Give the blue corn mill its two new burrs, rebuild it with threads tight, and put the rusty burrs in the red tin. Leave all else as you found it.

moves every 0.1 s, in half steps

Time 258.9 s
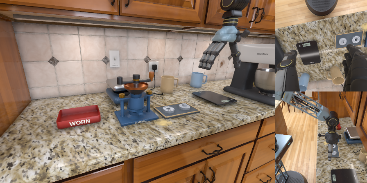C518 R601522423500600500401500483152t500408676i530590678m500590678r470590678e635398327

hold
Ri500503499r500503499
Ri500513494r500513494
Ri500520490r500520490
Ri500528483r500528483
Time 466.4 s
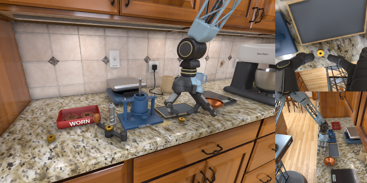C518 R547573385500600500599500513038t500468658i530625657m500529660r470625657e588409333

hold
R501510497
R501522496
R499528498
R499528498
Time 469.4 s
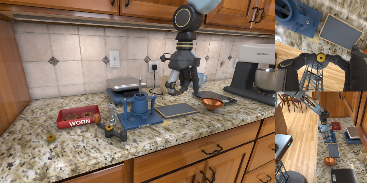C518 R539547384500600501569499573021t500477658i530605672m500521660r470599675e600401324

R451434499500434500500
R447440499500434500500
R442446498500434500500
R439450499498434501500
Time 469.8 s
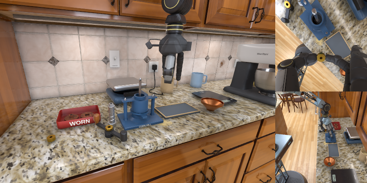C518 R529535384500600501532499595021t500477658i530605672m500521660r470599675e602400323

R434456499498434501500
R432462497500434500500
R430470498500434500500
R425476497500434500500
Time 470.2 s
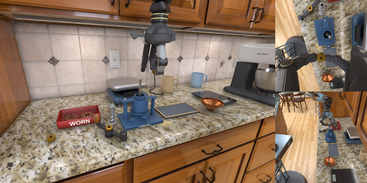C518 R512526383500600500478500597021t500477658i530605672m500521660r470599675e599402326

R422488499500436500500e472528543
R419500497500436500500
R421516497500436500500
R423530496500436500500
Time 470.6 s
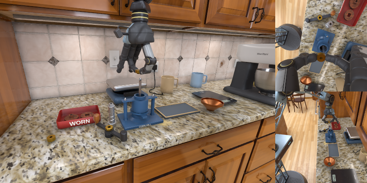C518 R495527382500600500435500576021t500477658i530605672m500521660r470599675e591409336

R432550497500438500500
R445564499501442502500
R464574499501448502500
R478574497501456502500
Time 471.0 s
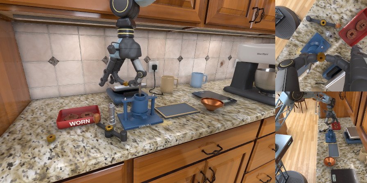C518 R485541382501600500410501543021t500477658i530605672m500521660r470599675e582419346

R489564499501466502500
R496546501501478502500
R500522500501490502500
R501508497
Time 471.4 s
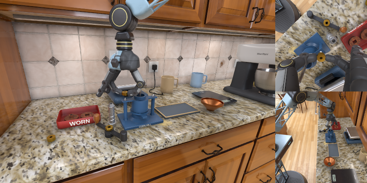C518 R484550382500600500405500530021t500477658i530605672m500521660r470599675e580423351

hold
hold
R503504501t500506497i500504497m500488494r500502499
R503512503t500511495i500505497m500481490r500502498
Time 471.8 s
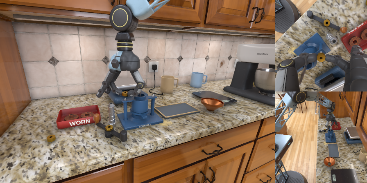C518 R484550382500600500405500530021t500477658i530605672m500521660r470599675e580423350

R503518501t500513493i500504497m500478487
R500518500t500514493r500500499
R500512500502498499500m500479488r500496502
R500508500t500513494i500503498m500480489r500495502
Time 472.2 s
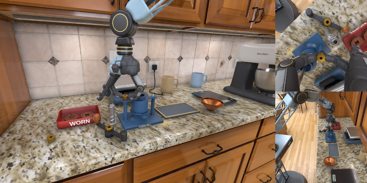C518 R484554382500600501405500530019t500477657i530603673m500520659r470598675e579425351

R502504499500500500500r500495502
hold
hold
R502502499500534500500
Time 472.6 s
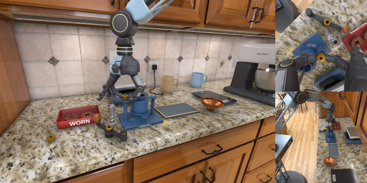C518 R484554382500600501405500532019t500477657i530604673m500520659r470594676e578425351

R502504499500568500500
R502502499500584500500
R502502499500586500500e484492476
R502502499500586500500
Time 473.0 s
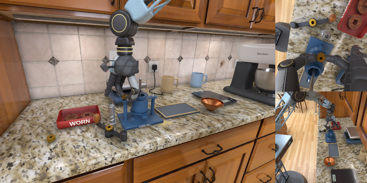C518 R484554382500600501440500580019t500477657i530604673m500520659r470594676e575423346

R502502499500584500500
R500502500501584502500
R500502500501584502500
R500502500500586500500
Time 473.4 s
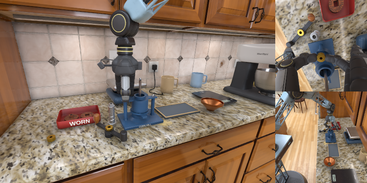C518 R484554382500600501497499600019t500477657i530604673m500520659r470594676e571421340

R500502500500580500500
R500498500500550500500
R500494500
R500494500
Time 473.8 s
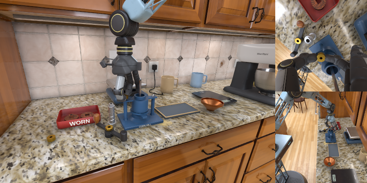C518 R484554382501600500527499596020t500477658i530604673m500520659r470594676e569420336

hold
Rt500512494m500481490
Rm500482490
Rt500509496i500503498m500486493
Rt500503499i500501499m500495498
Rt500499500i500501500m500499500
Rm500500499
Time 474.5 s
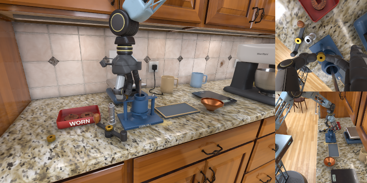C518 R484553382500600501527499596023t500476659i530603673m500521660r470594676e569420336

Rt500499499i500502499m500500499
Rm500500499
Rt500497499i500501500m500502499r500502499
Rt500493500i500507495m500506499r500511494
Rt500492500i500509494m500509500r500520489
